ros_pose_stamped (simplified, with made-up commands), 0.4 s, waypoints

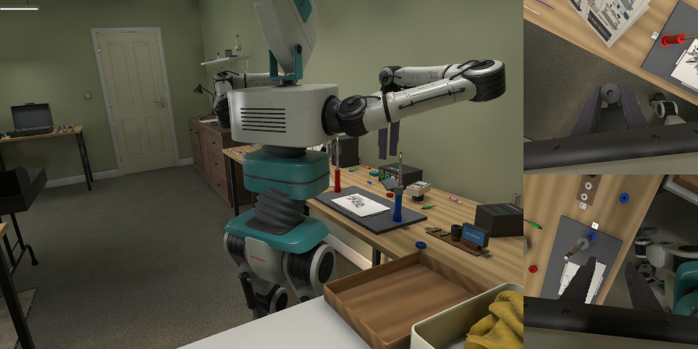R 290 -259 277, 0 0 -100, -97 25 0, 52. L 459 242 285, 3 4 -100, 10 -99 -4, 31. Base. Camera -848 -615 576, 74 60 -29, 61 -79 -7
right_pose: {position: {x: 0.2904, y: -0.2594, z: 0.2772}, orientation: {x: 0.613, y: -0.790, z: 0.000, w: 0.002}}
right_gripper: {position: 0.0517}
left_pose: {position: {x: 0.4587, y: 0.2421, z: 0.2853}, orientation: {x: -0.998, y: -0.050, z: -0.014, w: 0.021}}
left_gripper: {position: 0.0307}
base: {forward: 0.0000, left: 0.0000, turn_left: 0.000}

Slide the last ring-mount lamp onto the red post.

right_pose: {position: {x: 0.2905, y: -0.2594, z: 0.2771}, orientation: {x: 0.614, y: -0.790, z: 0.000, w: 0.002}}
left_pose: {position: {x: 0.4997, y: 0.1542, z: 0.3034}, orientation: {x: -0.957, y: -0.261, z: -0.089, w: 0.091}}
left_gripper: {position: 0.0002}
